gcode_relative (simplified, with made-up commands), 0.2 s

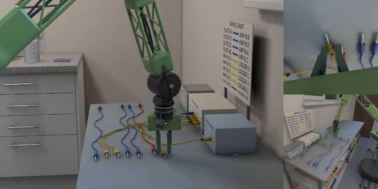R 740 -169 7, 0 0 -100, -83 55 0, 24. Base. Camera -197 -1272 538, 59 77 -22, 79 -61 -1

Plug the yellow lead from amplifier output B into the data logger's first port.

G91 G1 X-0.2 Y0.1 Z-6.4
